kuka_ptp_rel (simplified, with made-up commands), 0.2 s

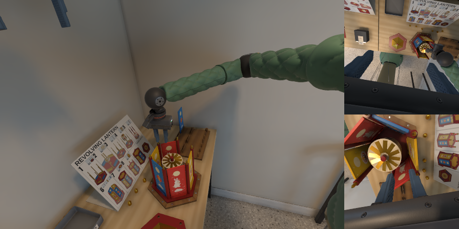R joints 65 64 -77 117 76 -86 -47, 664 -342 261, 0 0 -100, 99 16 0, 30. L joints 120 20 -94 89 -62 97 -110, 737 -65 746, 0 0 -100, 0 -100 0, 110. Torso joints 872. Base. Camera 350 162 710, 39 -79 -48, -92 -39 -9

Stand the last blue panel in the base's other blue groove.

R: PTP_REL {A1 0.11, A2 1.43, A3 0.56, A4 -0.69, A5 0.92, A6 0.18, A7 5.79}
